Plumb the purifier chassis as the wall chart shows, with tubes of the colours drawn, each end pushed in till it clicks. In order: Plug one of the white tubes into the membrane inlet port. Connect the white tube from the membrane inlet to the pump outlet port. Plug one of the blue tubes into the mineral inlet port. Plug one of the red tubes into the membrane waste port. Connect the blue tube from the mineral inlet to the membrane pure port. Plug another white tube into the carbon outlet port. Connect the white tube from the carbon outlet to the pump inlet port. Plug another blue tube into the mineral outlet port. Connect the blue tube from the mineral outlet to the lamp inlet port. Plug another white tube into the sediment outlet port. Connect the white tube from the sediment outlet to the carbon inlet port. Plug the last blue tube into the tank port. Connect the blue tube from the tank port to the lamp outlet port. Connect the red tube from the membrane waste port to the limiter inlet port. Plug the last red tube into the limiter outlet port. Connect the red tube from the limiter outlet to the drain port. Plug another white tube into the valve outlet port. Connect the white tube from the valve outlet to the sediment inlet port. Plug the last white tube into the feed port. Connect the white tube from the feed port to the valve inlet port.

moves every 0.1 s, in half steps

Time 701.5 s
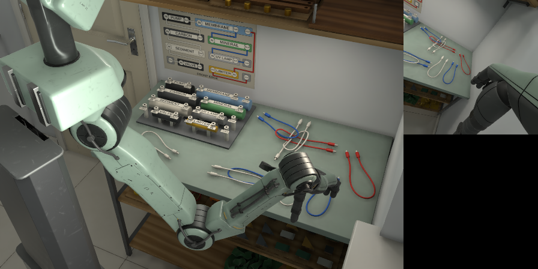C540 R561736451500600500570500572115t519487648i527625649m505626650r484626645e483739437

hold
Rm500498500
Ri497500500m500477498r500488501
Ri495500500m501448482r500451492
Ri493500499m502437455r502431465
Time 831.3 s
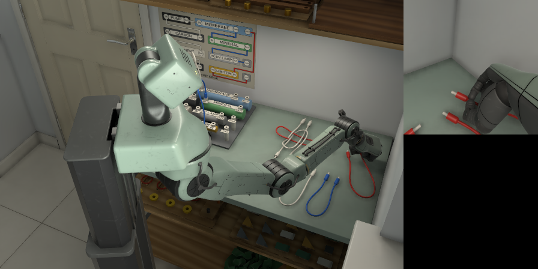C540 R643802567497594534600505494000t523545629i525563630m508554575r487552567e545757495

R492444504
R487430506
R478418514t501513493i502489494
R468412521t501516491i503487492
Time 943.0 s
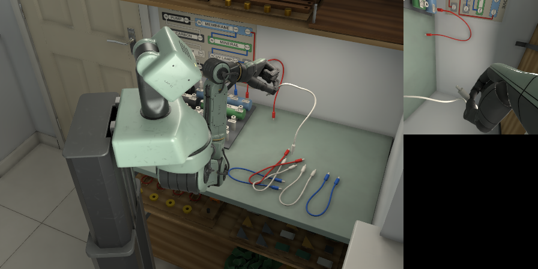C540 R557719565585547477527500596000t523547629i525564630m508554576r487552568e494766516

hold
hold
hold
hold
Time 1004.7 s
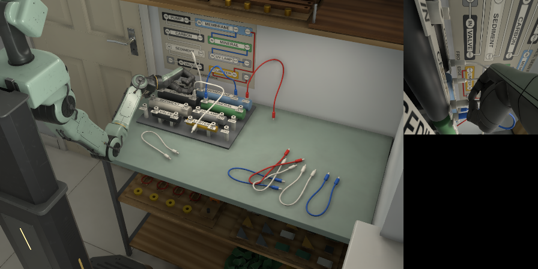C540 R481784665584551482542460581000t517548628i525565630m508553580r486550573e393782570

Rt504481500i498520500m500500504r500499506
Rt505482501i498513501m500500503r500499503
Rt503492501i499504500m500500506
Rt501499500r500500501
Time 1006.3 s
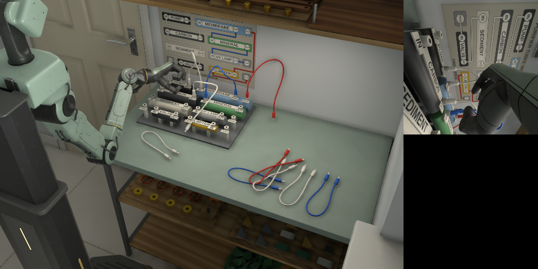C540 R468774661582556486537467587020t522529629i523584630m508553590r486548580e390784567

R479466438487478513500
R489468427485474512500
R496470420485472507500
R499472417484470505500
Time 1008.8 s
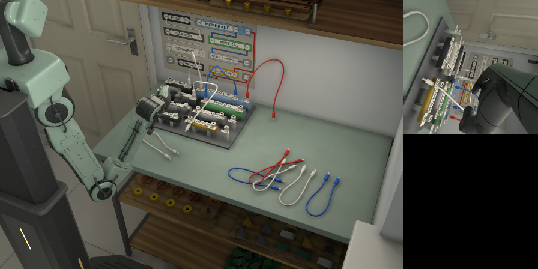C540 R472763605576552539456497590020t522529629i523584630m508553590r486548580e393793530

R517528457497482497500
R512526458495486496500
R514522471497492497500
R515520486
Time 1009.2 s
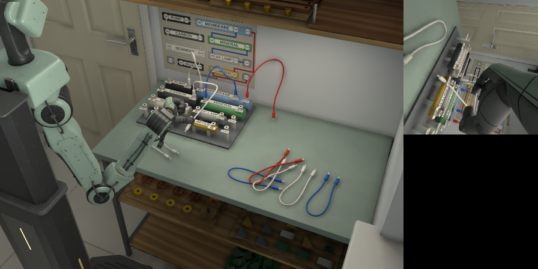C540 R475768597573550547446500584020t522529629i523584630m508553590r486548580e392794527

R510512497
hold
hold
hold
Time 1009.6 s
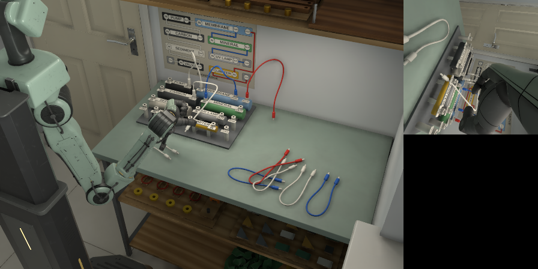C540 R477770597573550546447500585020t522529629i523584630m508553590r486548580e392794527

R500496506497500503500t500501500i500498500
R499494516496498507500t500504500i501495500
R498500529495498513500t500505498i501495498m500500499r500500499
R497512539494496519500t499500500i500499500m500499500r501500500
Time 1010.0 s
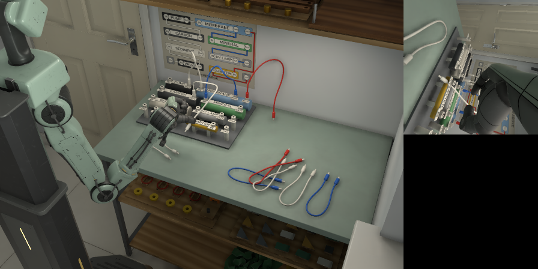C540 R476770600570556545446499584015t523533628i523579630m508553589r486548580e396793529

R495520551490496522500t500501501i500500501
R494528559490496524500t501504499i501494499m500500499r500500499
R497532564490496524500t500499500i500499500m500501500r499500500
R501534559488496521500t500499500
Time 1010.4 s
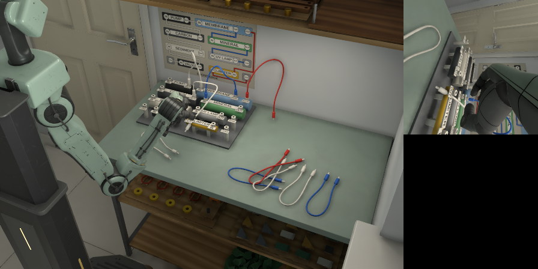C540 R475776612557570542444496583011t523535628i524576629m508552589r487548579e404790536

R507534549491498514500m500500501r500500501
R511532536495498509500
R511526523t500501500
R511518512
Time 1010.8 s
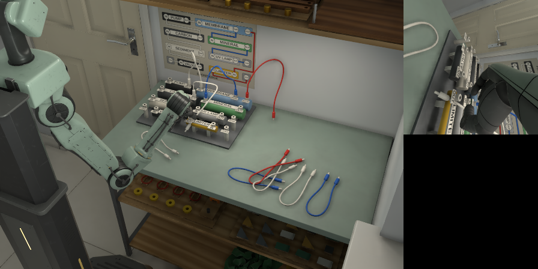C540 R477784621551577539443496582013t522533628i523579630m508553590r487548580e408788541

R506510506
hold
R500500500
hold
R500502500t500501500i500499500
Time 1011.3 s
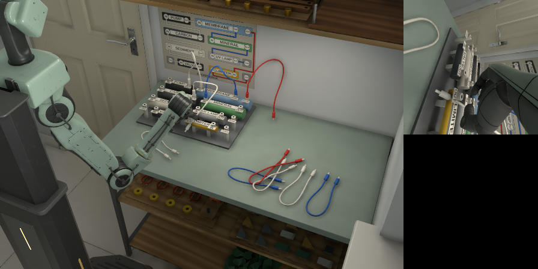C540 R477785622551576540443496582013t522534628i523579630m508552590r487548580e408788540

R507508504
R512516508t500507498i501494498m500500497r500500497
R515522512502502501500t500502500i500498500m499500500r500500499
R515524512t500504499i500496499m500500499r500500499
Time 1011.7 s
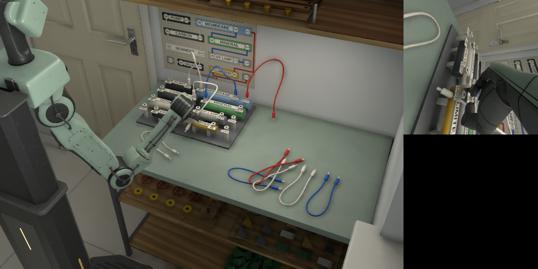C540 R480788623551576540444495582007t523538628i524575629m508552588r487548578e408788541

R513522511t500497501i500501501m500500502r500500502
R511516510t500499500i500498500m500500501r500500501
Rt500498501i500502501m500500501r500500501
hold
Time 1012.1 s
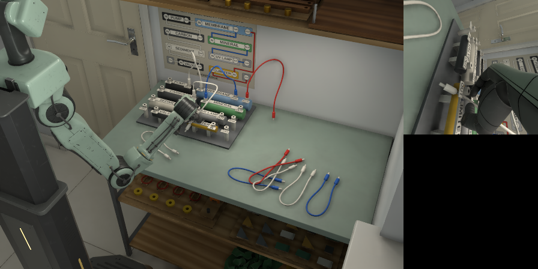C540 R482792625551576540444495583008t522537628i524575630m508552589r487548580e409788541

hold
hold
R502504501t500502500i500498500
R505506504t500505500i500495500
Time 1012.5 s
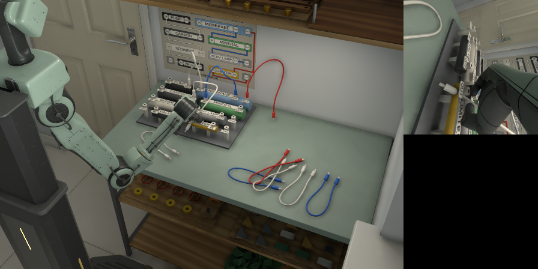C540 R482792625551576540444495583008t522537629i524576630m508552589r487548580e408788541

R503504503
Ri501495500
Ri501495500
Rt500502500i501495500
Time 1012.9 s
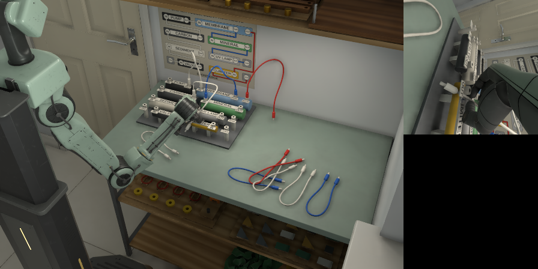C540 R483793626551576540444495583000t523541629i525569631m508552589r487548580e409788541

Rt500503500i500495500
R503500499t500504500i500495500
R508500496t500504500i501495500
R513498492t500505499i501495499
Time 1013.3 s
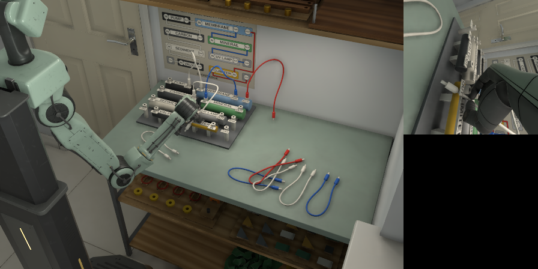C540 R483793625551576540444495583000t522543630i525565632m508552589r487548580e409788541

R520498486t500502499i500498499
R525498483t501511494i502490494m500500498r500500498
R524496479t502520488i504482487m500500496r500500496
R519492475t504526484i505477483
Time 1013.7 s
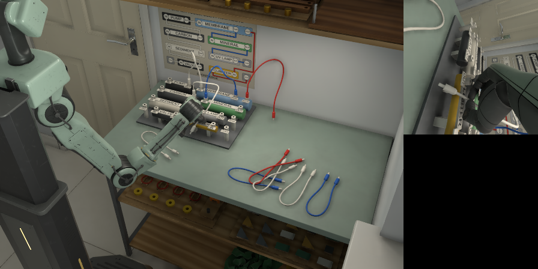C540 R488792622551576540444495582000t524545629i526563630m508552587r487548578e412787541

R512484472t503524484i504478484m500500496r500500496
R506476477m500500496r500500497
R500460483i505479485m500500496r500500497
R492446491m500500496r500501497
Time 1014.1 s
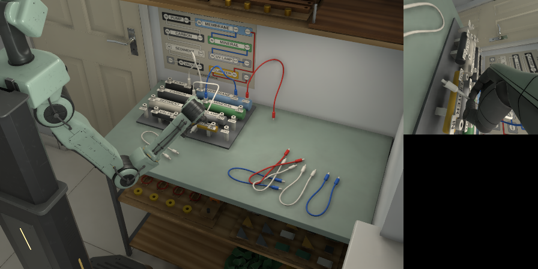C540 R490786617551576540444495582000t523546629i525562630m508552582r487548573e414786540

R487436502m500500496r500501497
R482434509m500500496r500501497
R478442514m500501497r500501497
R480456516
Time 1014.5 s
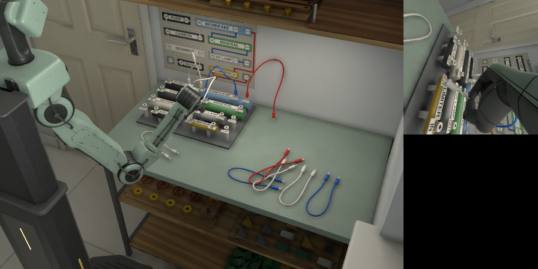C540 R486773618552576540444495583000t523546629i525562630m508553577r487550569e419783543

R488476511m500501499r500501498
Rm500501499r500502499
hold
hold
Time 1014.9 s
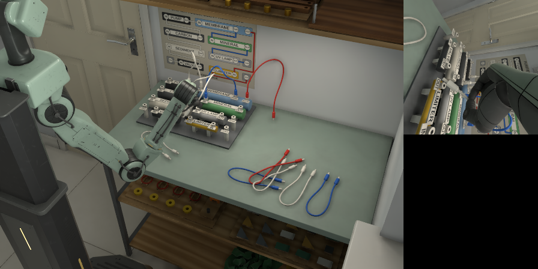C540 R484770619551576540444495583000t523546629i525562630m508554576r487552567e419783544

hold
hold
hold
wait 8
R490496505
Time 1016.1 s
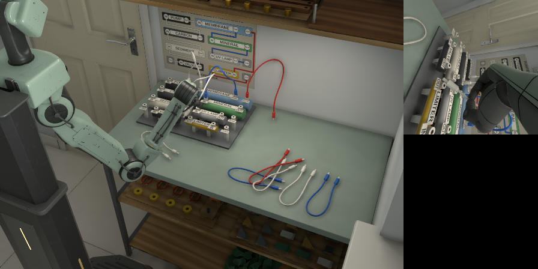C540 R484770619551576540444495583000t523546629i525562630m508554576r487552567e419783544

R481492512
R475490519
R469490521
R464488526
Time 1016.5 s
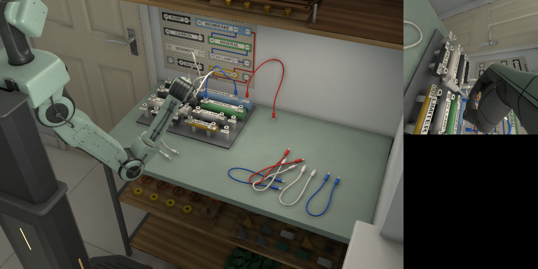C540 R479768623551576540444495583000t523546629i525562630m508554576r487552567e418783546

R460486531
R450484540
R443484548
R438482557503498499500
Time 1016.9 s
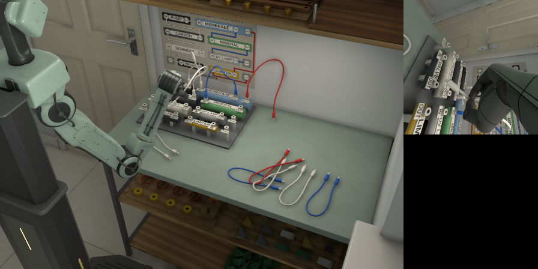C540 R469765631551576539444495583000t523546629i525562630m508554576r487552567e414783551

R438484563503498497500
R441486568504500495500
R443488573505500491500
R448492577508498488500
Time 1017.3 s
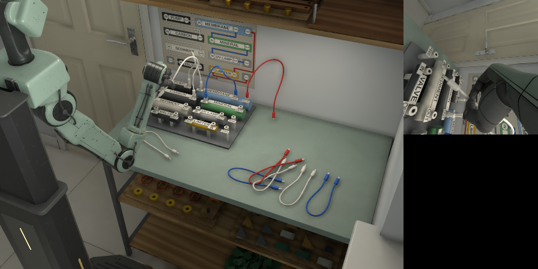C540 R456761647555573541444495583000t523546629i525562630m508554576r487552567e408783558

R456494580509498486500
R463498583510498484500
R470498587512498483500
R480502588513498479500
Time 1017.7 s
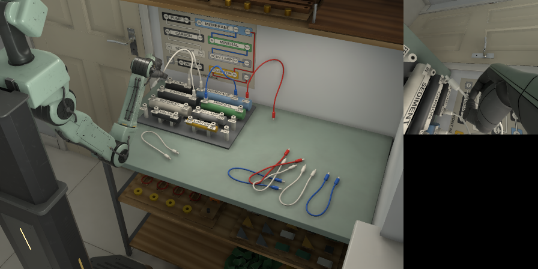C540 R448760665562563546443496582000t523546629i525562630m508554576r487552567e402782564

R488506589514498477500
R499510590514498477500
R507510589515498475500
R518512584515498475500
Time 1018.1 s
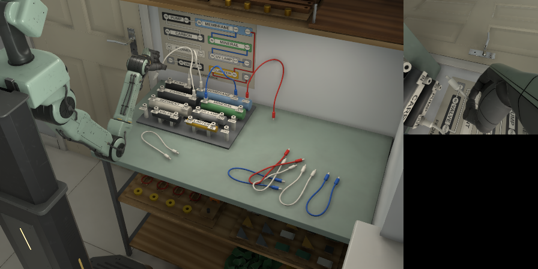C540 R447761686571548552442499581000t523546629i525562630m508554576r487552567e398781570

R524516578513498479500
R528518567510498482500
R528520554509498486500
R526520541507498492500
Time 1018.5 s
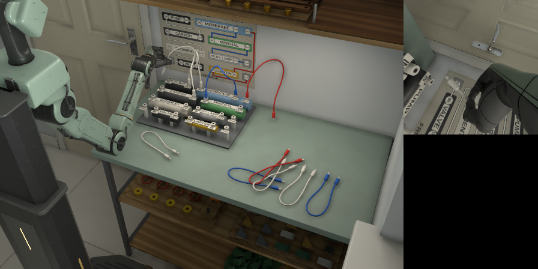C540 R453764701576534556441500581000t523546629i525562630m508554576r487552567e398778575

R525520532504498495500
R522518522
R518516515
R511510506
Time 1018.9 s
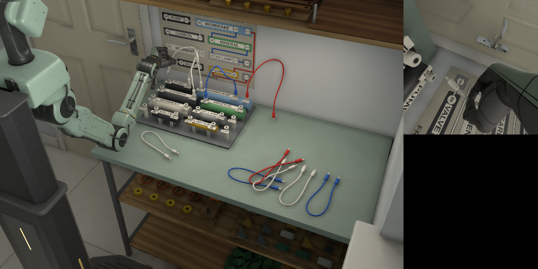C540 R457768707576531557440500580000t523546629i525562630m508554576r487552567e401775577

hold
R500500500
hold
R501502498
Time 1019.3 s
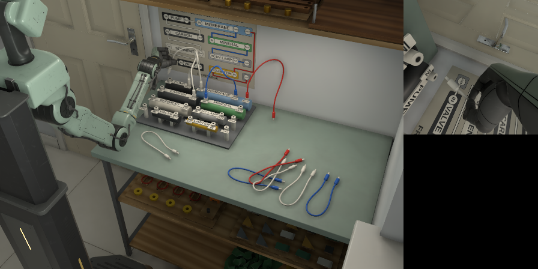C540 R457768707576531557440500580000t523546629i525562630m508554576r487552567e401775577

R505506491
R509510486
R508514488
R504514493
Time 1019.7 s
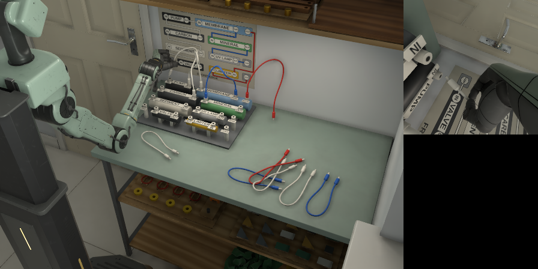C540 R459771705576531557440500580000t523546629i525562630m508554576r487552567e401777575

R501512498
R500510500
R500508500
R500506500
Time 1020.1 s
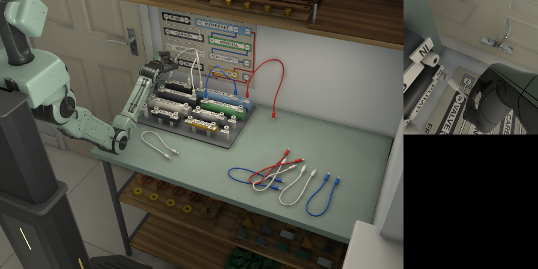C540 R459773704576531557440500580000t523546629i525562630m508554576r487552567e401777575

R500504500
R500504500499500497500
R496502501499500491500
R489502501499500485500
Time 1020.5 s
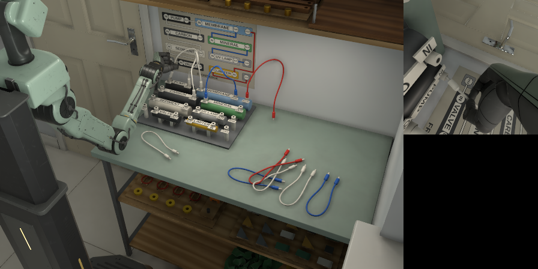C540 R459773705577529557440502580000t523546629i525562630m508554576r487552567e400777574

R485502501498500480500
R485502501497500478500
R484502503497500478500
R484504503498500480500
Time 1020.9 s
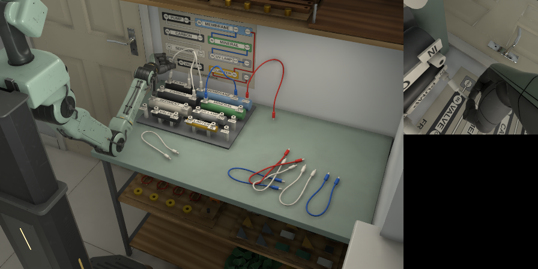C540 R456772705581518556441513580000t523546629i525562630m508554576r487552567e397779573

R485504501498500480500
R485506501498500480500
R489504501498500487500
hold
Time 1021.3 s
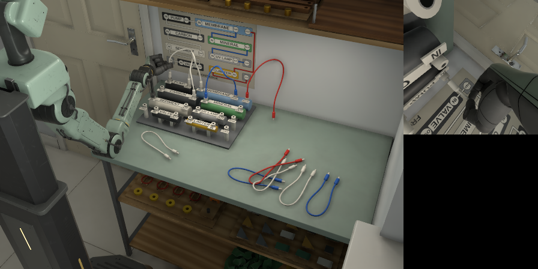C540 R453772705582508556444521580000t523546629i525562630m508554576r487552567e395780572

R500504500
hold
hold
R496504492
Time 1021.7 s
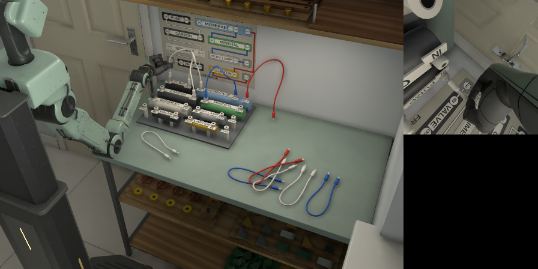C540 R453772705582507556444522580000t523546629i525562630m508554576r487552567e395780572

R494504487
R498504493
R506508502
R509508505
